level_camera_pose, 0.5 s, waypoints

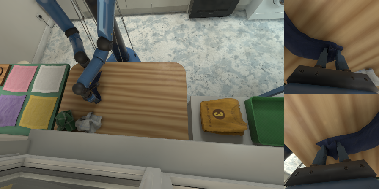R -478 875 478, -1 100 -4, -30 -5 -95, 36. L -454 874 275, -2 100 3, 57 4 -82, 29. Base. Camera 1028, -11 94 32, 99 12 0
R381719370499600496470495405036 L387719319498600503557504418029 B500500500

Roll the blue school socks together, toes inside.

R380719368499600496470495405014 L386719321497600504556505418016
